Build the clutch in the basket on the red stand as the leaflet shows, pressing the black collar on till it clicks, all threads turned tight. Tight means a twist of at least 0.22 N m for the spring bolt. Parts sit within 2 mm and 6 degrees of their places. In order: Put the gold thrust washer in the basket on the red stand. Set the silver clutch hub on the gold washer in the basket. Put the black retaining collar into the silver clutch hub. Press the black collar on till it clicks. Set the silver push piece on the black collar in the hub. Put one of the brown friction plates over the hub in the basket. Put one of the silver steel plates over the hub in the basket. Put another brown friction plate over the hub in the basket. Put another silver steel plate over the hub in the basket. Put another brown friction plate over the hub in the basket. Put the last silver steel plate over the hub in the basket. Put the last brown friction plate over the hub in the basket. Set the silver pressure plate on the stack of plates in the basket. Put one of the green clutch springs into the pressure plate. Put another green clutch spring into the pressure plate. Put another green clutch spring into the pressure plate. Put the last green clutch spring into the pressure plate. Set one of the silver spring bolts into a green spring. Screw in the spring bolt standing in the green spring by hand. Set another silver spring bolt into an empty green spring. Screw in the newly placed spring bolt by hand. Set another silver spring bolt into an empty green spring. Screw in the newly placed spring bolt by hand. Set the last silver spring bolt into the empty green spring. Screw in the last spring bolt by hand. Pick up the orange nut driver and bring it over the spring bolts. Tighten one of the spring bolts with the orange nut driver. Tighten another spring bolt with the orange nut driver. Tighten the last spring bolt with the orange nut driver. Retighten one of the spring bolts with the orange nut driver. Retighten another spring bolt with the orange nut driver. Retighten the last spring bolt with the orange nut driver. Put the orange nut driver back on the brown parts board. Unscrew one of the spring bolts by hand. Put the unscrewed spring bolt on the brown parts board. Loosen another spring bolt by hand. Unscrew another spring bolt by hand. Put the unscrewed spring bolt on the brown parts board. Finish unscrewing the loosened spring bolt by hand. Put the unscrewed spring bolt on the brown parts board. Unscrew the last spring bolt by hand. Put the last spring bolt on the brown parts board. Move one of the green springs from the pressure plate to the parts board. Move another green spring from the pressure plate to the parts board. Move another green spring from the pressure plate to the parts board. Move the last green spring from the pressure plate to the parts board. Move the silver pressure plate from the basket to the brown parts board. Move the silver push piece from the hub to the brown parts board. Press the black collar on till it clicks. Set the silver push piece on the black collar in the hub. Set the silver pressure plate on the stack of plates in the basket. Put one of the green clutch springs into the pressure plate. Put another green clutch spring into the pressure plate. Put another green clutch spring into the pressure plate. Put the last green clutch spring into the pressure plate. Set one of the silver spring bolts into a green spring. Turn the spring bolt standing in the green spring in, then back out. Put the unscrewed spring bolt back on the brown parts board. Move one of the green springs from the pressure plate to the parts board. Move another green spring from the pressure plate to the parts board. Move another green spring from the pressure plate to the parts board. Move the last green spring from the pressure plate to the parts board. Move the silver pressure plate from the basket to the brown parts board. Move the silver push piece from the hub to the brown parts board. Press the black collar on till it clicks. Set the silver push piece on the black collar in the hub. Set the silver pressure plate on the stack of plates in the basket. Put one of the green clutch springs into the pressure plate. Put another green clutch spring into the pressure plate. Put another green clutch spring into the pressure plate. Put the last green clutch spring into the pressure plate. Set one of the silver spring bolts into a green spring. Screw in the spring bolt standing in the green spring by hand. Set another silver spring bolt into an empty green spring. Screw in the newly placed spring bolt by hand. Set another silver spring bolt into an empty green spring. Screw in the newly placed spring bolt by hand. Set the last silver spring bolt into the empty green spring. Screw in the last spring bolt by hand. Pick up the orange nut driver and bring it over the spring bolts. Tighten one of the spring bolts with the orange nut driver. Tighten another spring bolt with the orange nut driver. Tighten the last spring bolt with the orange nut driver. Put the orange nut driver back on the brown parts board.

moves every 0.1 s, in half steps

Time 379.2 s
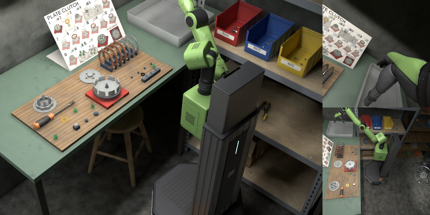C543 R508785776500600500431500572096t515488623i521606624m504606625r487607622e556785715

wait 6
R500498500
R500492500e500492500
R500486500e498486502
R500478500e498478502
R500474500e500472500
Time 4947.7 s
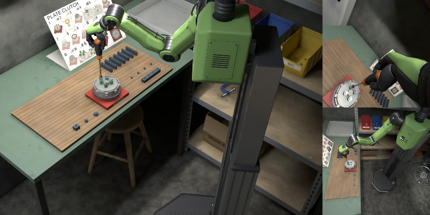C543 R444783656508599515412500548027t515525625i524568626m506567626r490540566e523775640

Rt500501500i500494500m500494500
Rt501509498i499496499m500496498
Rt502525492i498490496m499490495r500500497
Rt504539484i497485494m499485492
Rt505540482i497482493m499483491r500500497
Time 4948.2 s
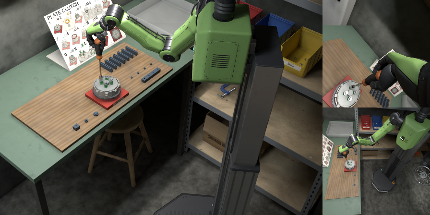C543 R444784656508599515412500548023t515527624i524565625m506564626r490540564e523775640

Ri497480493m500481491r500500497
hold
Rt504538483r500500497
Rr500501497
hold
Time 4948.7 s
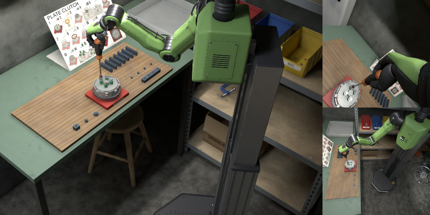C543 R444783656508599515412500548022t515527624i523565626m507564625r490540559e523775640

Rr500501497
hold
hold
R502498500498504502500r500501499
R502498500496508502500
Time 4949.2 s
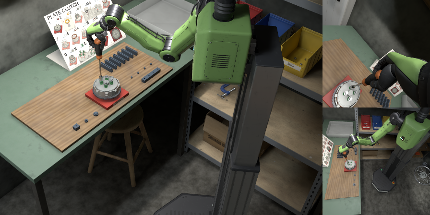C543 R444783656508599514413500549022t515527624i523565626m507564626r490542556e523775640

R502498502494514504500
R500498502492516504500
R500500502490518507500
R502498502490520507500
R502498502490520507500
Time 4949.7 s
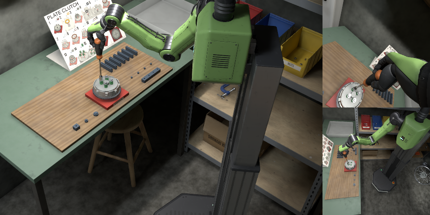C543 R444783656505600506420500560022t512527624i523565625m508565626r490542556e524775641

R502500502492518506500
R502500500492518506500t509538483i498481493m497479490r500501500
R502498500490518509500
R502498500490520509500t512538483
R502500502492518508500
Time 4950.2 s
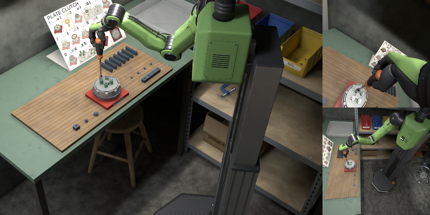C543 R444783656498600499431500572021t509528624i525562625m505565625r490543556e525775642

R502500502492516506500
R502500500494512506500t514539482i497484493
R502500500496508504500
hold
Rt516539482
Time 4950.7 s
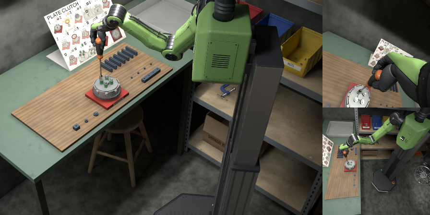C543 R444783656494600496437499578021t509528624i525561625m505566625r490543556e526775643

hold
hold
R500500498500498498500t517534486i496487495m500483493
R498500498502494496500t517529489i496490496m500485494
R498500498504490494500t517526491i497491497m500486495
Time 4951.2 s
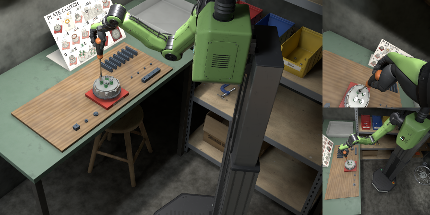C543 R444783656495600496435500576021t513527624i524562625m505565625r490543556e525775642

R498500498506488494500t513524492i498491497m500488496
R498500498506486494500t509522493i498492497
R498500498508484494500t506520494
R500500498508484492500t505519494m500489496
R500500498508486494500t504518495i498493498
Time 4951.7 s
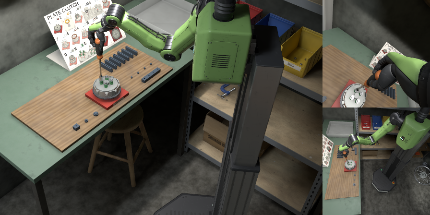C543 R444783656502600502425500566021t519527624i524563625m506564625r490543556e524775642

R498500500506488496500m500491497
R498500500504490496500t502517495i499493498
R500500500t501517495
hold
R500500500500500500500t499516496
hold
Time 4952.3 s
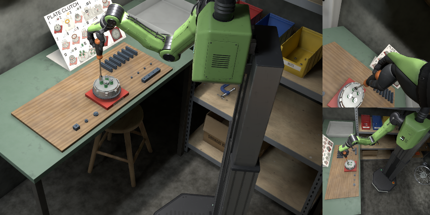C543 R444783656505600506420500560021t520528624i524563625m506564625r490543556e523775641

hold
R500498500t498511497i499496499m500493498
R500496500t497511497
hold
R500496500
hold
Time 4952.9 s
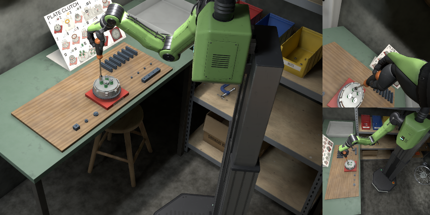C543 R444783656505600506420500561022t518527625i524564625m505565626r490543556e523775641

hold
Rt497511497
hold
hold
R502496500
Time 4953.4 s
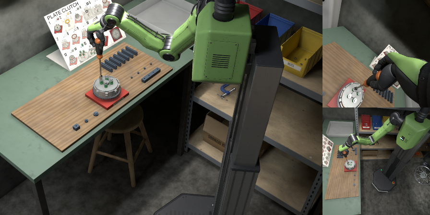C543 R444783656505600506420500561022t517527624i524563625m505565626r490543556e523775641

R502494500
Rt497512497i500497499
hold
hold
hold
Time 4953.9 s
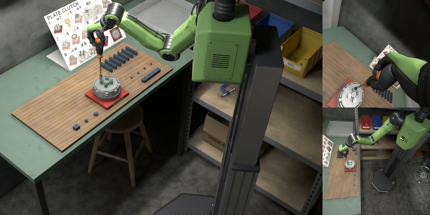C543 R444782656505600506421500561022t515527624i524563625m505565626r490543556e523775641

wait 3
R500498498
hold
hold
R500494498500500500500
R500492500
R500490500
R500490500m501491496
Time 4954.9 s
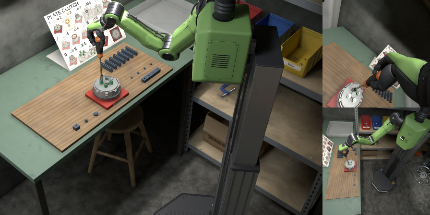C543 R444781656505600506421500561022t515527624i524563625m505565626r490543556e522774641

Rt499514496i499497499
Rt499516495i499496499m500489495
Rt500517495
hold
Rt500516496i499495499
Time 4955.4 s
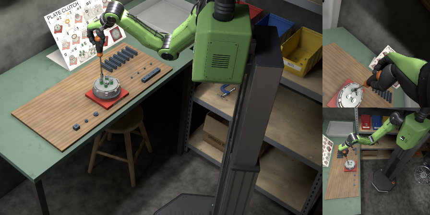C543 R444780656505600506421500561022t514527624i524563625m506566626r490543556e522774642

hold
hold
R508498492500498500500
R513496485502496500500
R521496477502492502500
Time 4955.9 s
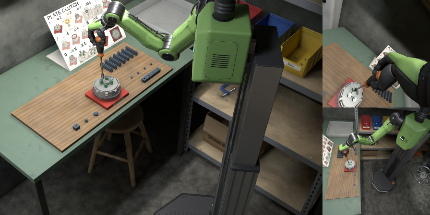C543 R445780655505600507420500560022t514527624i524563625m506566626r490543556e523775641

R524498471502490502500
R523502473502490502500
R517502479502492502500
R507502488
R502500494500498500500
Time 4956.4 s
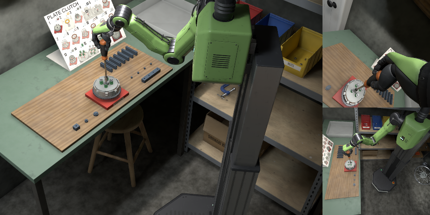C543 R450780649502600509416497554022t514527624i524563625m506566626r490543556e527778639

hold
hold
hold
R498500498t501517496i499496499
R496502496500498500500
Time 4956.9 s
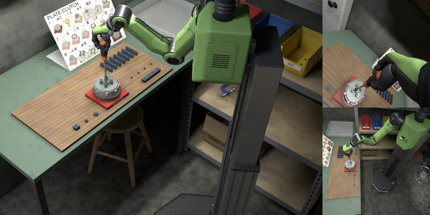C543 R450780649502600508415497553022t514527624i524563625m506566626r490543556e527778639

R496502496
R498502496500496500500
R498500496
hold
hold
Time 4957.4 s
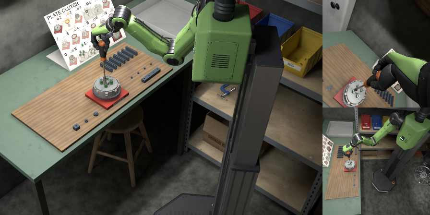C543 R449781648502600509414497551022t515527625i524563625m506566626r490543556e527778638

hold
hold
R504500498
R506502498
R504506498
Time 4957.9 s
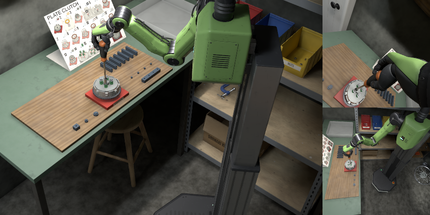C543 R449781648502600509414497551022t515527625i524563625m506566626r490543556e528778638

R502506500
R500504500
R500504500
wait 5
R500504502498502500500
R500504504498506500500
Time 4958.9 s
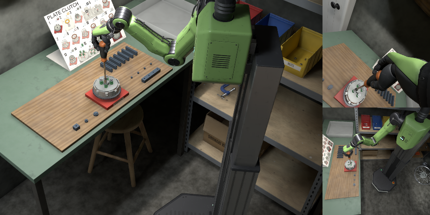C543 R449782648502600508415497552022t515527625i524563625m506566626r490543556e528778638

R502504506496508500500
R502504506496510500500
R500504506496510502500
R500504506496510502500
R500504506496510500500
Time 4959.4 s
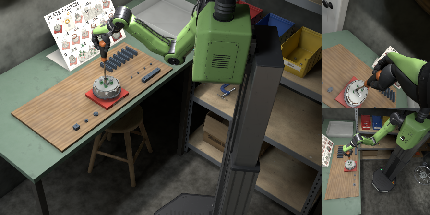C543 R449782649500600505419498558022t515527625i524563625m506566626r490543556e528778639

R500504504496508500500
hold
R500504502
hold
hold
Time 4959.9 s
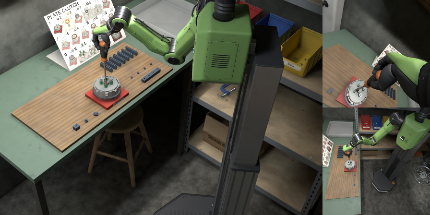C543 R450782650501600503421498561022t515527625i524563625m506566626r490543556e528778639

hold
hold
R500500500
hold
hold
R500502500
R500506500
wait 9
Rt501516495i499496499
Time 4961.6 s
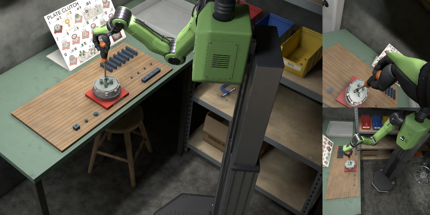C543 R450783650501600503421498561022t515527625i524563625m506566626r490543556e529778639

R498500498500500498500
hold
R498500498500500498500
hold
hold
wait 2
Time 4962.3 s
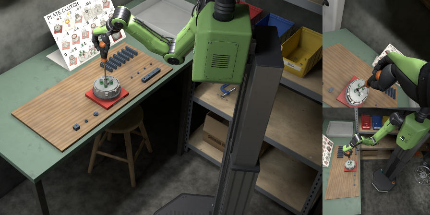C543 R449783649502600503421499561022t515527624i524563625m506565625r490543556e528778639

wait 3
R500502500
hold
hold
R500502498t501512497i499497499m500492497
Rt500504499i500499500m500497499
Rt500499500i500501500m500501500
Rt500498500i500502500m500502500
Rt500497500i500504500m500503500
Rt500496500i500505500m500504500
